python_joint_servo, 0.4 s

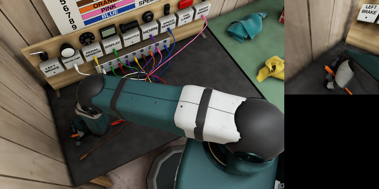R joints -3 95 79 -39 45, 621 64 7, 24 44 -87, 85 -52 -3, 15, tips 17 26 107, 17 69 108, 6 44 74. Torso joints 935. Base. Camera 188 181 990, 21 -39 -90, -92 -39 -4
arm.servo_j([-0.051, 1.657, 1.384, -0.683, 0.784])
arm.gripper.move(0.015)
arm.move_thumb(0.017, 0.026, 0.107)
arm.move_index(0.017, 0.069, 0.108)
arm.move_middle(0.006, 0.044, 0.074)
torso.move(0.935)
base.move(0.000, 0.000, 0.000)

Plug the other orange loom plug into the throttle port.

arm.servo_j([-0.053, 1.695, 1.334, -0.674, 0.783])
